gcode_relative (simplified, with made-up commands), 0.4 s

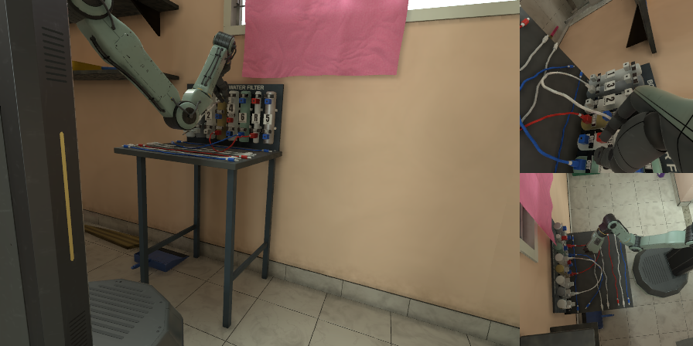R 672 -160 961, 45 -24 -86, 56 83 6, 2, tips 19 41 149, 21 72 150, 8 52 89, -13 48 79. Base. Camera -565 -647 887, 95 23 -20, 24 -97 5

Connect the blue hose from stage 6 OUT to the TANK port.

G91 G1 X-4.8 Y71.2 Z36.9 A12.8 B2.6 C-21.8 S2.9
